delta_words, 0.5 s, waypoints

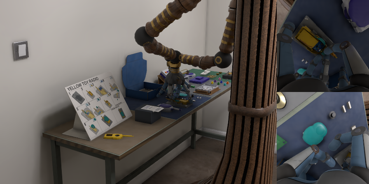R 271 771 2506, 21 97 -16, -38 -7 -92, 82, tips 0 35 122, 35 0 132, -1 137 163, -34 0 132. L 232 749 2373, 0 100 0, -55 0 -83, 18, tips 0 18 163, 121 0 174, 0 -19 164, -124 0 174. Base. Camera 783, 0 28 96, 100 1 0

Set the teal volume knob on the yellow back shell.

R right 0 tipaway 0 close 1t500500500i500500500m501500500r500500500 L right 1 up 21 near 4 tipaway 0 close 2t500499500i516500490m500501500r485500490 B500500500
